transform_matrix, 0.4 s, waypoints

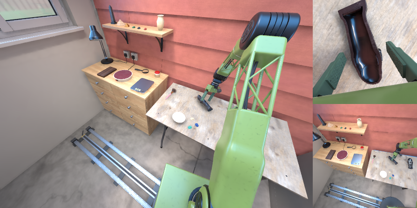R 811 28 816, -39 17 -91, -58 72 38, 88. Base. Camera 15 222 1488, 64 23 -73, 34 -94 0
matrix: -0.718 -0.578 -0.387 0.811 -0.671 0.723 0.166 0.028 0.183 0.379 -0.907 0.816; gripper: 0.088
base: 0.000 0.000 0.000

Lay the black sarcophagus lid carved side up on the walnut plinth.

matrix: -0.718 -0.577 -0.390 0.819 -0.673 0.719 0.173 0.047 0.180 0.386 -0.905 0.792
